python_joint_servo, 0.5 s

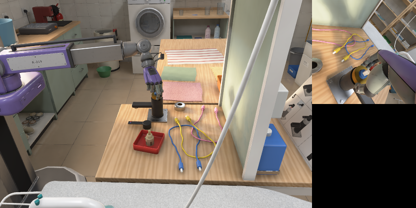R joints -7 93 212 -35 -82 75, 795 -3 127, 0 1 -100, 41 -91 -1, 45, tips 15 16 122, 24 76 123, 6 76 123, -8 28 65, -17 31 57. Torso joints 672. Base. Camera 860 -1009 670, -6 86 -51, 100 5 -3
arm.servo_j([-0.130, 1.624, 0.212, -0.610, -1.438, 1.310])
arm.gripper.move(0.045)
arm.move_thumb(0.015, 0.016, 0.122)
arm.move_index(0.024, 0.076, 0.123)
arm.move_middle(0.006, 0.076, 0.123)
arm.move_ring(-0.008, 0.028, 0.065)
arm.move_little(-0.017, 0.031, 0.057)
torso.move(0.672)
base.move(0.000, 0.000, 0.000)

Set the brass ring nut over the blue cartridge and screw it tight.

arm.servo_j([-0.143, 1.618, 0.287, -0.618, -1.839, 1.851])
arm.gripper.move(0.031)
arm.move_index(0.025, 0.076, 0.123)
arm.move_middle(0.006, 0.075, 0.123)
arm.move_ring(-0.008, 0.028, 0.066)
arm.move_little(-0.016, 0.030, 0.058)
